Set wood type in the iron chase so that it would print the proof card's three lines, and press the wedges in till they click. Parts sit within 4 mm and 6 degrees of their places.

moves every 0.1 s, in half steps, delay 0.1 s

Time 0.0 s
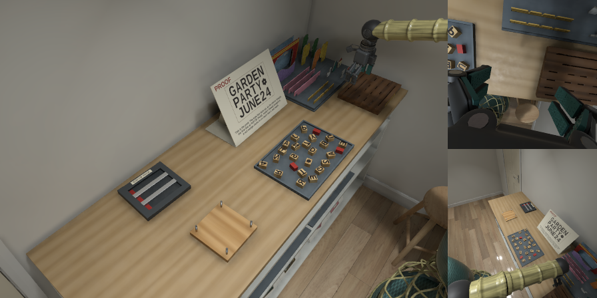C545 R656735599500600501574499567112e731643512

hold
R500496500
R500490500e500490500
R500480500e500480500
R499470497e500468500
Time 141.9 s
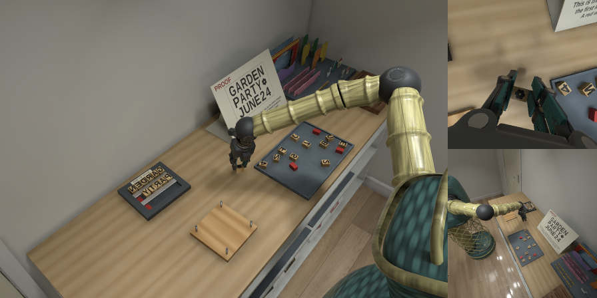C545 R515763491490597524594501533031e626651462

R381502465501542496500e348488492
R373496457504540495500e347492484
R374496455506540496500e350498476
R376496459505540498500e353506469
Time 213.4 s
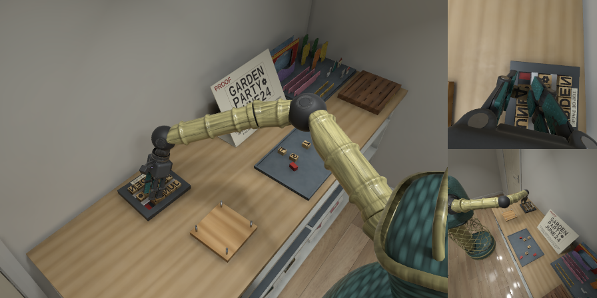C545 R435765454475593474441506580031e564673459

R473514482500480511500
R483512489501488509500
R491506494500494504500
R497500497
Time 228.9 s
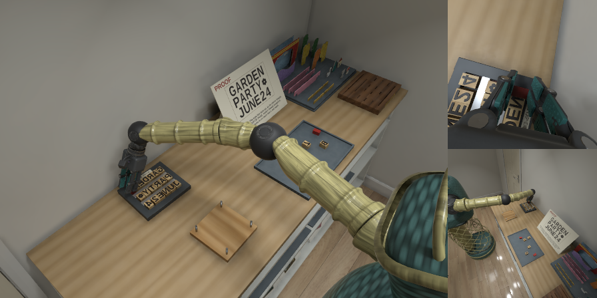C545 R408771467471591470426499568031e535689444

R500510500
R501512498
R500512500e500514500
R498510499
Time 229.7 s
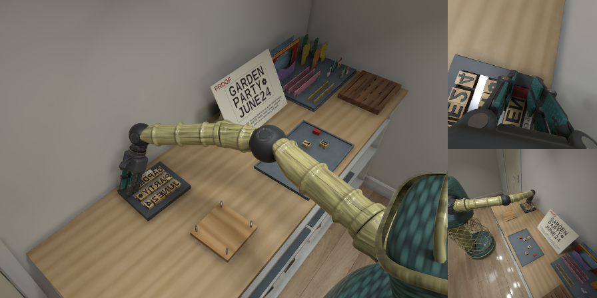C545 R409774467471591470426499568031e535692444

R499506497
R499502497
R499500497499500502510
R499500497499500502507
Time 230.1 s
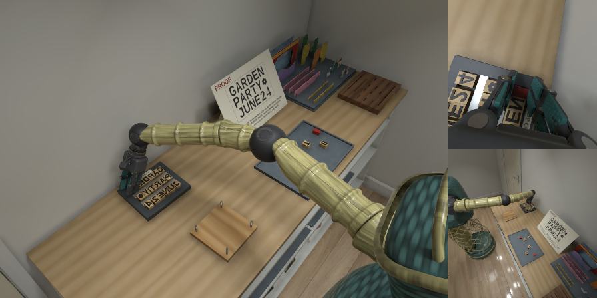C545 R408774467471591470426499568031e535692444

hold
hold
hold
hold
R500494500
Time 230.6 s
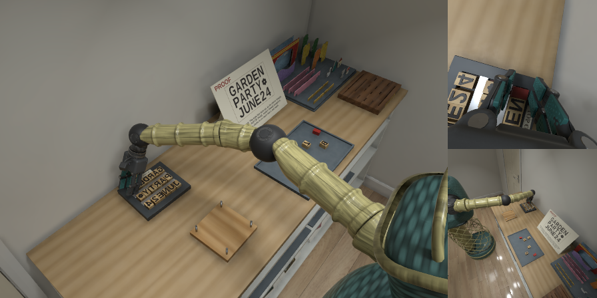C545 R408774467470591470426498568038e535692445

R498490499
R495490496
R491492490501500498500
hold
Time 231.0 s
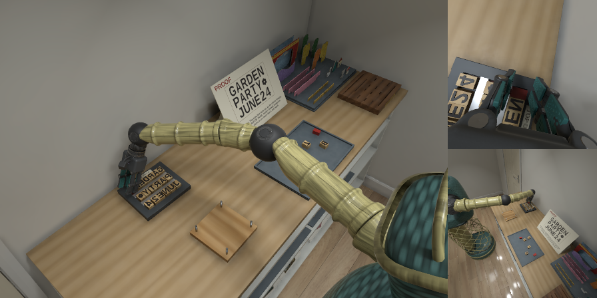C545 R408772466470591470426499568038e535691444

hold
hold
R501498498500500500475
R499500497
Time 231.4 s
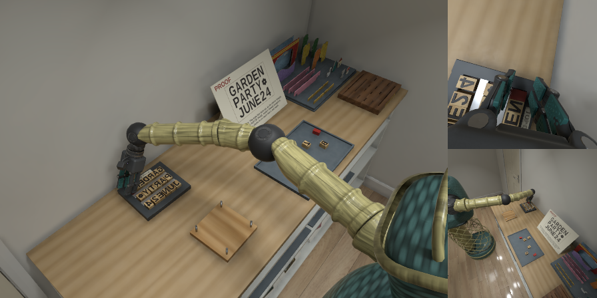C545 R407772466471591470426499568038e534690444

hold
hold
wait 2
R500502500
R498506499497500501500
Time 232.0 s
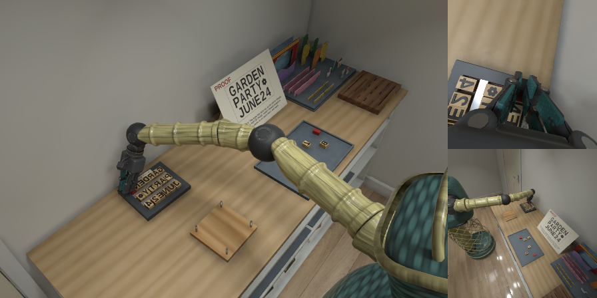C545 R407772466471591470426499568013e534690444

R499510497
R501510498
R501514498
R501518498
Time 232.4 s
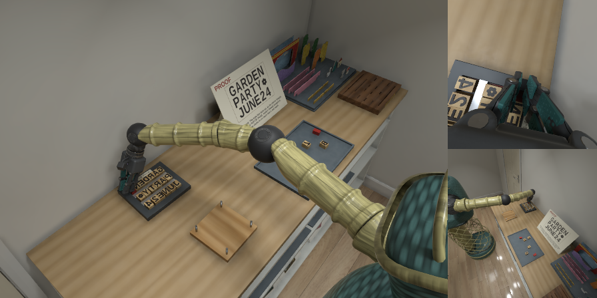C545 R407772466470590469426499568013e534691443

R501522498
R501526498
R501528498
R501532498
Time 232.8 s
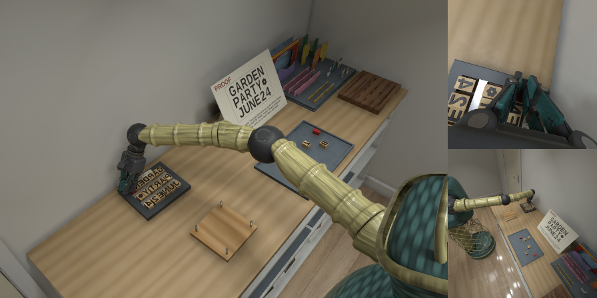C545 R407773466470590469426499568013e534692443

hold
R499526497
R499522497
R501516498
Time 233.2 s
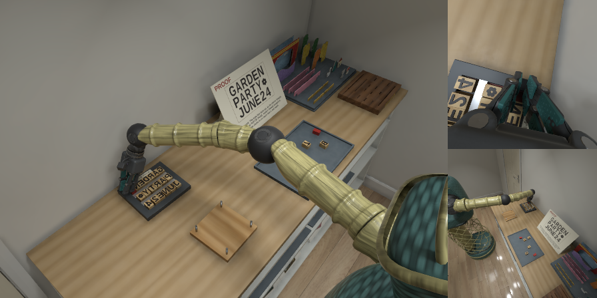C545 R407773466471591469426499568013e533692443

R501512498500498500500
R501506498
R501502498
R501498498
